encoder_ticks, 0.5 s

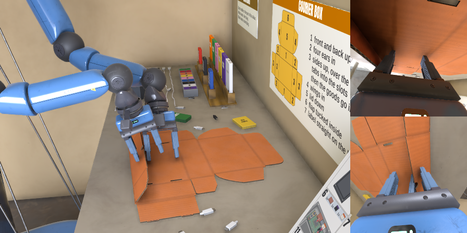R joints -12 3 96 1 -84 -91, 499 -121 58, 25 6 -97, -94 -22 -25, 59. L joints -22 19 62 29 -64 -64, 530 -77 20, 12 -53 -84, 98 21 0, 69. Torso joints 719. Base. Camera 680 -1031 557, -10 91 -40, 99 8 -6
1908,2080,3137,2055,1094,1011,59,1792,2263,2757,2382,1315,1317,69,719,0,0,2048

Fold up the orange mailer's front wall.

1927,2070,3153,2063,1098,1004,59,1786,2268,2723,2380,1338,1310,70,718,0,0,2048
